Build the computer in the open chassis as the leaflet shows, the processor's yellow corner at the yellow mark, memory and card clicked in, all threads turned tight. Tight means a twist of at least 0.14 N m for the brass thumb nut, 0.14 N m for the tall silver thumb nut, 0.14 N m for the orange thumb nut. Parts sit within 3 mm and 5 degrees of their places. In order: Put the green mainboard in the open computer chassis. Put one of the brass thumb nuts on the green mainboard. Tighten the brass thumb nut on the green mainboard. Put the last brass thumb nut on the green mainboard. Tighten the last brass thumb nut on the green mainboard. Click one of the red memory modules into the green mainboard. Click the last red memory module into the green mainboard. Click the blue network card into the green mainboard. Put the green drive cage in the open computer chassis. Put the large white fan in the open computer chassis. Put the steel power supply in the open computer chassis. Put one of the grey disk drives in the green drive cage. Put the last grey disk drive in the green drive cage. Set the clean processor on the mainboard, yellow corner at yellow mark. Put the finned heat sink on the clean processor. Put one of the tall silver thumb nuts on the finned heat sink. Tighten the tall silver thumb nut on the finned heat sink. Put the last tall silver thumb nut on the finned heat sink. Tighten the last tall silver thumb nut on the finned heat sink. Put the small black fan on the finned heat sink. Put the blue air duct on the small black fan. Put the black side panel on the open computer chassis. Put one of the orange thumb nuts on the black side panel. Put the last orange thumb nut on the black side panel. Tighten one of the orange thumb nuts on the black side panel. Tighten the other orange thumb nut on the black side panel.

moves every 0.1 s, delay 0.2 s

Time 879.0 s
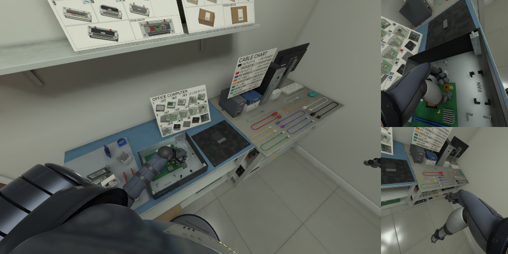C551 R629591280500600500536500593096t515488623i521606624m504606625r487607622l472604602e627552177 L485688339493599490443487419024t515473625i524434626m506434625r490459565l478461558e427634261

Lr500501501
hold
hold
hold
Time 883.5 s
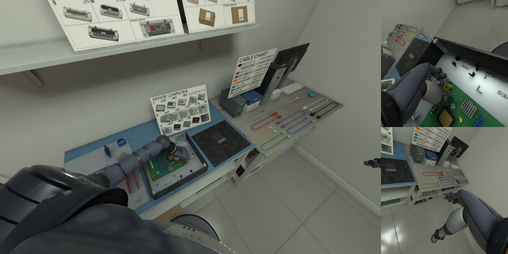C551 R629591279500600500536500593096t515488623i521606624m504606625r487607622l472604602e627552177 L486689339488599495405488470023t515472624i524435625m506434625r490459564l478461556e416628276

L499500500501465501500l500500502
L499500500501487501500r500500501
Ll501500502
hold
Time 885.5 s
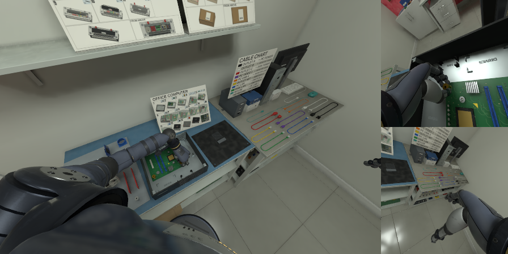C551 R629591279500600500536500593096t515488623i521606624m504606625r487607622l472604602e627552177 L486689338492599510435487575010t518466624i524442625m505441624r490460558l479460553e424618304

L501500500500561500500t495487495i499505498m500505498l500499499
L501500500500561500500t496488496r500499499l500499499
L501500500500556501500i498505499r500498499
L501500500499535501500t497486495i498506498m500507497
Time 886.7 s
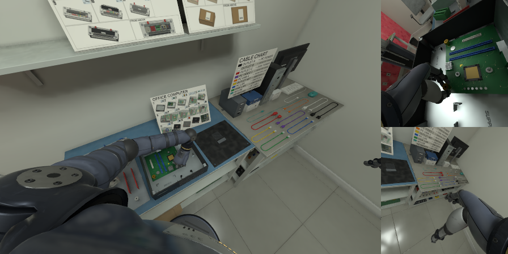C551 R629591279500600500536500593096t515488623i521606624m504606625r487607622l472604602e627552177 L485689339507599510557488581013t515468624i524441625m506439625r490457556l478458551e436613315

L501500499500443500500t500504500i500497500m500496500
L501500500500441500500t500503500m500497500
L500500500500440500500i500498500
L500500500500440500500m500499500r500501502l500501501
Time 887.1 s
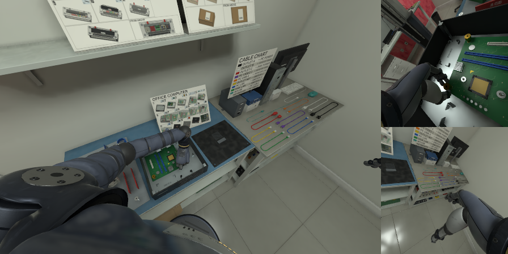C551 R629592279500600500536500593096t515488623i521606624m504606625r487607622l472604602e627552177 L486689338499599512492488599021t515471624i524436625m506435625r490457556l478458551e430616309

L500500501501440500500r500502506l501502505
L500500501501440500500i500499500r500502505l500502504
L500500501501441500500r500502507l500500504e476511460
L500500501501441500500l500501504
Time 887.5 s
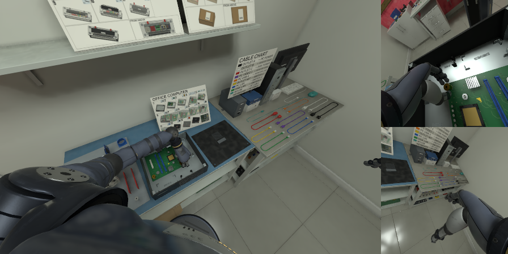C551 R629592279500600500536500593096t515488623i521606624m504606625r487607622l472604602e627552177 L486689339489599507418487555023t515472624i524435625m506434625r490459559l478460554e418620296

L500500501501440500500m501500500r500500504l501501504e491515454
L500500501501440500500
L500500501501441500500e521524445
L500500501502445500500
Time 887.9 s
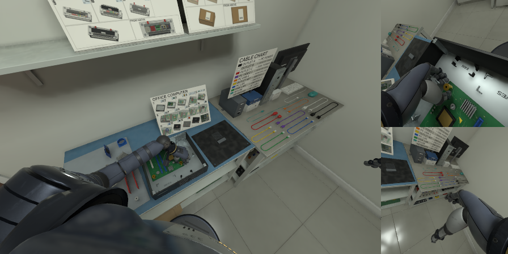C551 R629591279500600500536500593096t515488623i521606624m504606625r487607622l472604602e627552177 L486689339488599495405487470023t515472624i524434625m506434625r490460565l479461559e415627278

L499500500501465501500
L499499500501487501500
hold
L499501500
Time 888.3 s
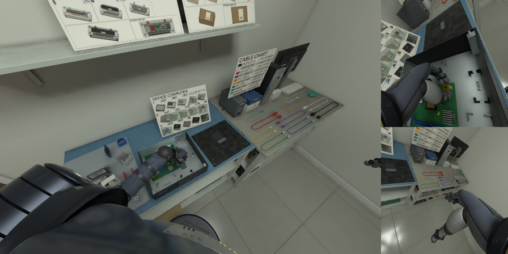C551 R629591279500600500536500593096t515488623i521606624m504606625r487607622l472604602e627552177 L486688339494599490442488419024t515472624i524434625m507434625r490459566l479461559e424633263

hold
hold
L501500499
L501500499
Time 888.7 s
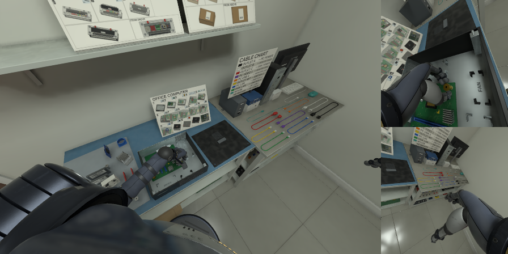C551 R629591279500600500536500593096t515488623i521606624m504606625r487607622l472604602e627552176 L486689339493599490443488419024t515472624i524434625m507434625r490459566l479461559e425633262

hold
L500500500
hold
hold
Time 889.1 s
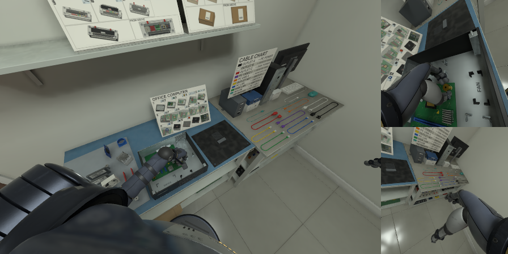C551 R629591279500600500536500593096t515488623i521606624m504606625r487607622l472604602e627552177 L486689339493599490442488419024t515472624i524434625m507434625r490459566l479461559e425633262

Lt500495500i500504500m500505500
hold
Li500504500m500505500
L500500500500504500500t500497499i500501500m500501500
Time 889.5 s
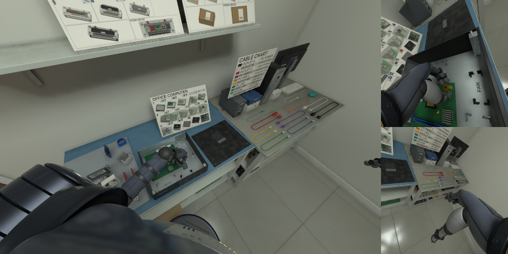C551 R629591279500600500536500593096t515488623i521606624m504606625r487607622l472604602e627552177 L486689339493599490442488419018t515470625i524437625m507437625r490459566l479461559e425633262

L501500500500525501500t501485495i499506498m499506497r500500499l500499499
L501500500500547501500t503474490i498511496m499511495r500500497l501500497
L501500500500558500500t503470487i498512495m499513493l501500497e471475555
L501499500499560499500t502468485i498511496m499514493r500500497l501500497
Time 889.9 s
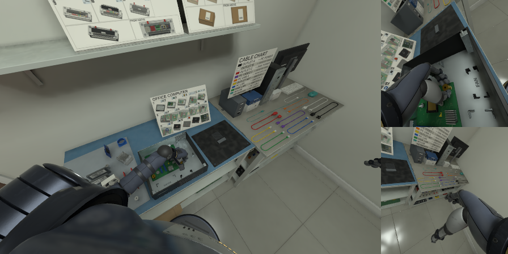C551 R629591279500600500536500593096t515488623i521606624m504606625r487607622l472604602e627552177 L486689338488599493418487444012t516467624i523442624m506440624r490459564l479461558e417629273

L501499500499560499500t501465483i498512495m499515492r500500497l500500498e501482548
L502499500499560499500t501465482i498513495m500516492l500500498
L502499500499561499500t500467483m501515493r499500497l500500498
R501500500 L502499500499561499500t499469485i498512495m501512494l500499498
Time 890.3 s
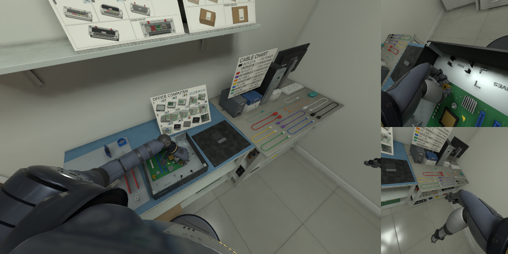C551 R629591279500600500536500593096t515488623i521606624m504606625r487607622l472604602e627552177 L486689338487599504405486529009t519466623i523442624m505441624r491460561l479461555e415621293

L501499499499560499500t497472487i498510496m499511495r500499497l500499498
L501499499499560500500t496476490i498509497m499509496l500499498
L501499499500561500500t495479491i498507497m499508496r500499498
R501500500 L501499499500561500500t495481492i498506497m500507496r499499498l500499499
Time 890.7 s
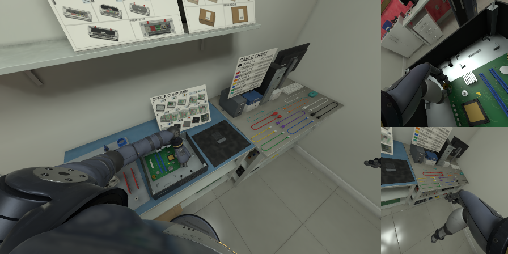C551 R629591279500600500536500593096t515488623i521606624m504606625r487607622l472604602e627552176 L486689338496599512463487592010t518466623i524442624m506441624r490459558l479460552e427616307

L501499499499560500500t495483494m500507497
L501499499499556501500t495481493m500508497r500499499l500499499
L502499498500536501500t497475489i499510496m500512494r500499499
L502499498500514500500t498473488i498511496m500513494
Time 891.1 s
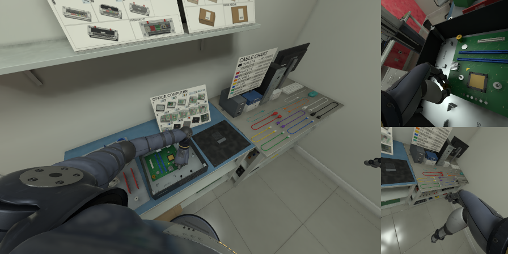C551 R629591279500600500536500593096t515488623i521606624m504606625r487607622l472604602e627552176 L485689338506599511547488587011t516466624i523441624m506440624r490458556l478459551e435613315

Lt499471487i498513495m500515493r500499500
Lt499470486i497514495m499516493
Lt499476490i498510496m499512495
Lt499491497i499503499m500504498
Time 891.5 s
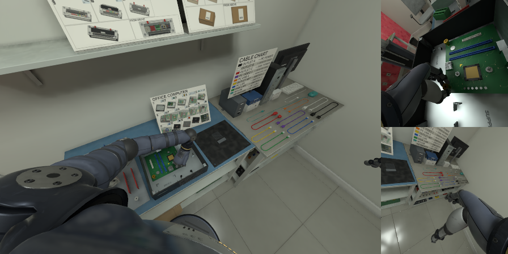C551 R629591279500600500536500593096t515488623i521606624m504606625r487607622l472604602e627552176 L485689338508599510557488581010t516466624i523442624m506440624r490457556l478458550e436612315

L502499498500496500500t501500500i500499500m501499500
L503499497500475500500t500502500i500497500m501497500
L503500497500453500500t500503500i500496500m500497500r500501500
L503500498500442500500
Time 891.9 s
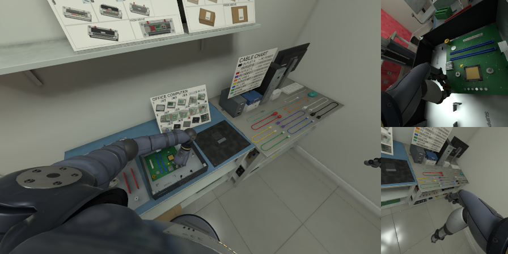C551 R629591279500600500536500593096t515488623i521606624m504606625r487607622l472604602e627552177 L485689338506599511544488589014t516468624i524439624m506438625r490457556l478458550e435613315

L501500500500440500500
L500500500500440500500i500501500
L500500500501440500500t500499499i500502500
L500500500501440500500
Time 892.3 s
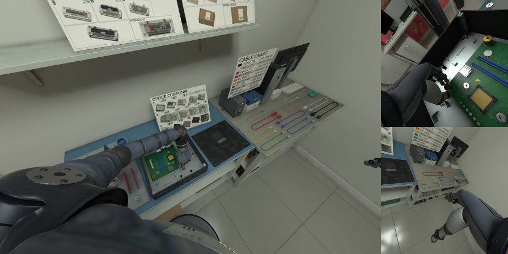C551 R629591279500600500536500593096t515488623i521606624m504606625r487607622l472604602e627552177 L486689338495599511460488591019t516471624i523437624m506436625r490458556l478458550e427617307

L500500500501440499500
L500500501501440499500
L501500501501440500500t501499500
L501500501500441500500e492515455
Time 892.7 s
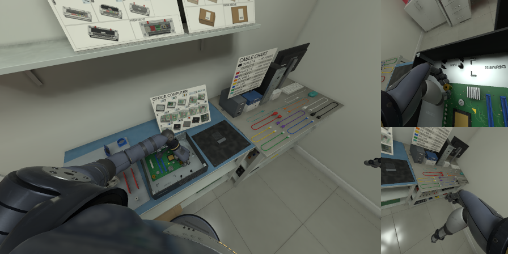C551 R629591279500600500536500593096t515488623i521606624m504606625r487607622l472604602e627552177 L486689338488599503404487525018t515471623i523439624m506436625r490458556l478458550e415621293

L501500501501441499500t501498500
L500500500501440500500e520524444
L500499500501444500500
L500500500501464501500
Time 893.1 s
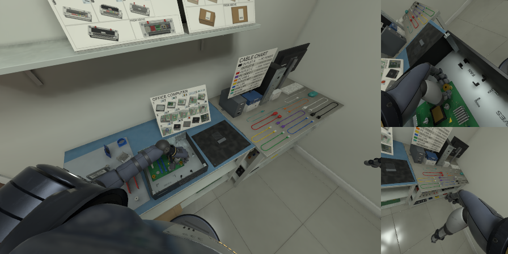C551 R629591279500600500536500593096t515488623i521606624m504606625r487607622l472604602e627552177 L486689338490599492420487441018t516471624i523439624m506436625r490458556l478458550e417629272

L499500501t500499500
L499500501501498501500t500502500i500499500r500500501l500501501
hold
Lt499502501i500500502m500503501r500502510l501502509
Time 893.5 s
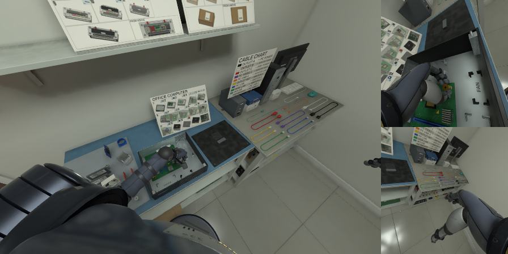C551 R629591279500600500536500593096t515488623i521606624m504606625r487607622l472604602e627552177 L486689339493599490443488419018t516470624i523439624m506436625r490458556l478459551e423633264

Lt499502501m500504501
L501500500i500503501
Lt500489498i500504498m500504498r500500501l500500501
L500500500500504500500t502475492i499510496m499510495r500500498l500500498
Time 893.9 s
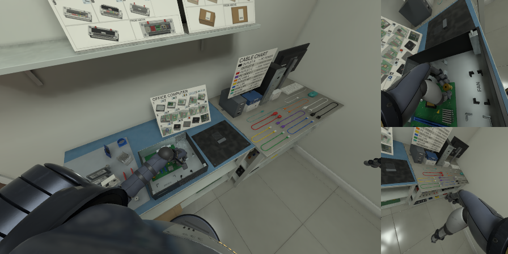C551 R629591279500600500536500593096t515488623i521606624m504606625r487607622l472604602e627552177 L486689339493599490443488419019t516472624i523439626m506439626r490460566l479461559e423633264

L501500499500525500500t504464484i497515493m499516491r500500497
L501500499500547500500t503470487i498512495m499514493r500500497l501500497
L501500500500558500500t503469485i498513494m500515492r500500497e472475555
L501500500499560499500t503468484i498514494m500515492r500500497l501499498
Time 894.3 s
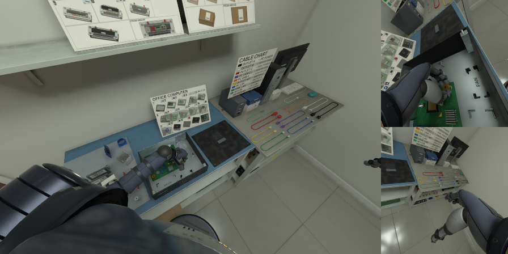C551 R629591280500600500536500593096t515488623i521606624m504606625r487607622l472604602e627552177 L486689338489599494418487445010t516466623i523443624m505441624r490460563l479461557e415628274

R501501500 L501499500499560499500t502470486i497513495m500514493r500500497l500499498e502482547
L501499499500560499500t501472488i498511496m500512495r500500497l500500498
L501499499500560499500t500476490i498511496m500511495l500500498
L501500500499560500500t499478491i498509496m501509496r500499498l500499498
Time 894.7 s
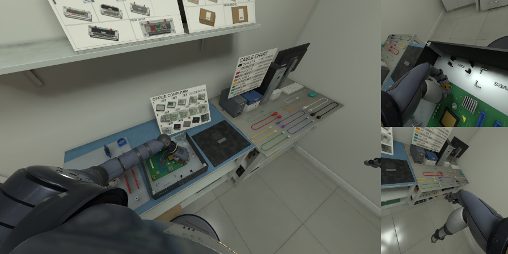C551 R629591279500600500536500593096t515488623i521606624m504606625r487607622l472604602e627552177 L486689338488599505405487529010t517466623i523442624m505441624r490460560l479460554e414620294

L501500500499561500500t499481493i498508497m500508496l500499498
L501499500499561500500t499483494i499507498m500507497r499499498
L501500499500560500500t498484495i499507498r499499499l500499499
L501500500500560500500t498484494l500499499
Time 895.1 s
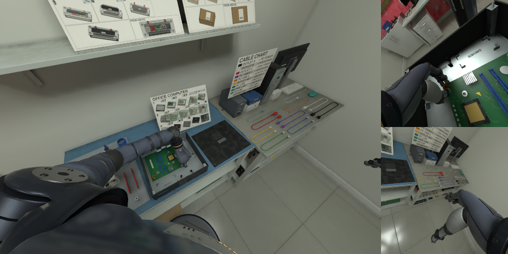C551 R629591279500600500536500593096t515488623i521606624m504606625r487607622l472604602e627552177 L485689338496599512464488592011t517467624i524442624m506440624r490459557l479459552e426616308

L501500500500561501500r500498499
L501500500500557501500
L501499500500536501500t499480493i498509497m500509496
Lt499478491i498510496m500510495
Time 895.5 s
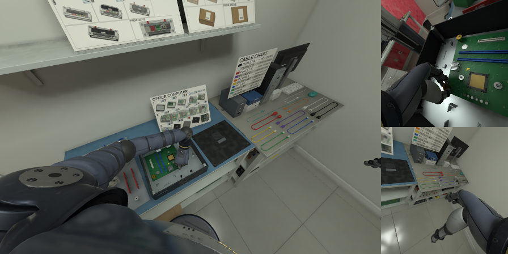C551 R629591279500600500536500593096t515488623i521606624m504606625r487607622l472604602e627552177 L485689338506599511548487587011t516467624i524442625m506440624r490458556l478458551e435612315

L502500499500502500500
hold
Lt499484494i498507497m500508497
Lt500494498i499502499m500503499
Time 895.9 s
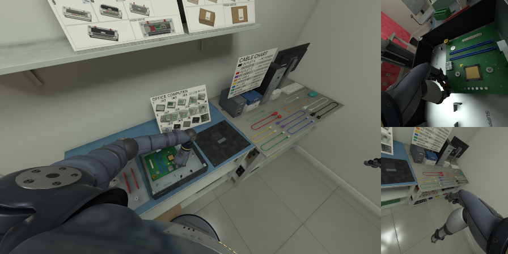C551 R629591279500600500536500593096t515488623i521606624m504606625r487607622l472604602e627552176 L485689338507599510557488581010t516466623i524442624m506441624r490457556l478458551e436612316

R501500500 L502499499500496500500t500501500i500499500m500499500
L502500499500475500500t500502500i500498500m500498500
L502500499500453500500t500503500i500497500m500497500
L502500499500442500500t500503500i500497500m500497500
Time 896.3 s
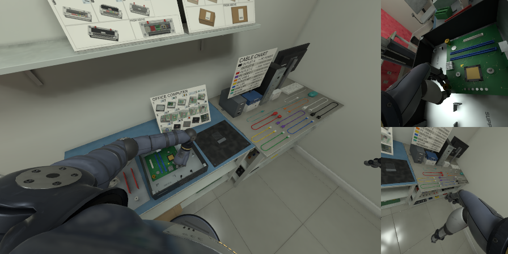C551 R629591279500600500536500593096t515488623i521606624m504606625r487607622l472604602e627552177 L485689338505599511544488589014t516469624i524440625m506439625r490457556l478458551e436612315

L502500499501440499500
L501500500501441499500
L500500501500441500500
L500500501500440500500i500498500m500499500r500502502l500501501
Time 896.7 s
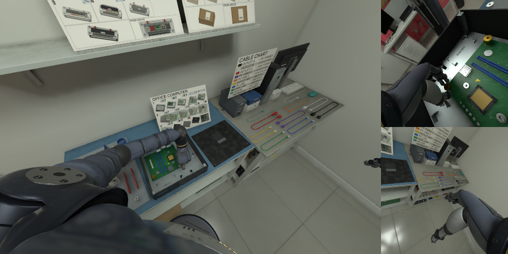C551 R629591279500600500536500593096t515488623i521606624m504606625r487607622l472604602e627552177 L486689338495599512460488591020t516471624i524437625m506436625r490457556l478458551e426617307

L500500501501440500500m500498500r500503504l501503503
L500500501501441500500
L500500501501441499500t499501500i500499500r500500505l500501504
L500500500501440499500t499501501i500499501r500500503l500500503e489514456
